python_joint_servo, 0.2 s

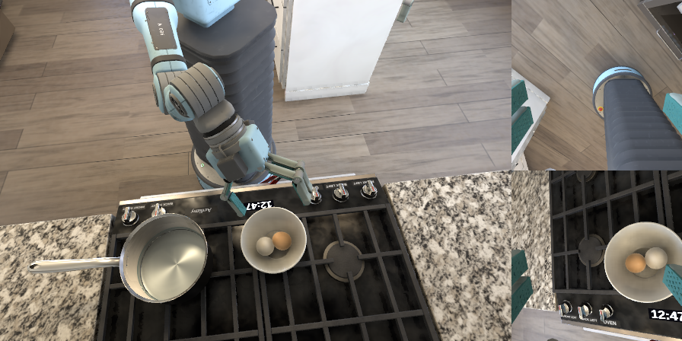R joints 67 33 69 27 -97 45, 598 -444 433, 65 -5 -76, -65 -55 -52, 120. L joints 100 0 15 0 -115 0, 552 213 446, 0 0 -100, 0 -100 0, 120. Torso joints 397. Camera 702 -605 905, -32 36 -87, 78 63 -3
right.servo_j([1.165, 0.575, 1.202, 0.467, -1.696, 0.779])
right.gripper.move(0.120)
left.servo_j([1.752, 0.000, 0.260, -0.001, -2.011, 0.000])
left.gripper.move(0.120)
torso.move(0.397)

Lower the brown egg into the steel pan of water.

right.servo_j([1.201, 0.531, 1.100, 0.379, -1.732, 1.083])
left.servo_j([1.748, 0.000, 0.267, 0.000, -2.015, 0.000])
